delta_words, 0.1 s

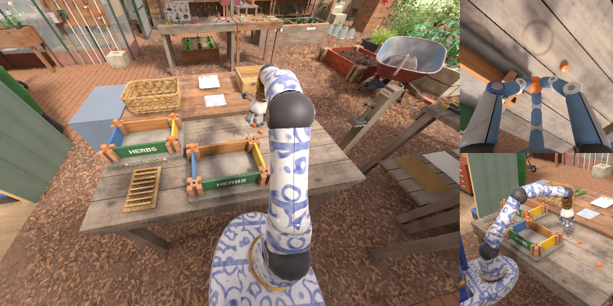R 127 503 615, -7 99 11, 93 3 36, 17, tips 0 -17 146, 13 7 146, -15 9 146. Base. Camera 642, 0 77 64, 100 0 0

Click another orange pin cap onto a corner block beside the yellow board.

R right 3 up 18 near 42 tipnear 1 cw 5 close 1t500528483i469483475m534480472 B500500500
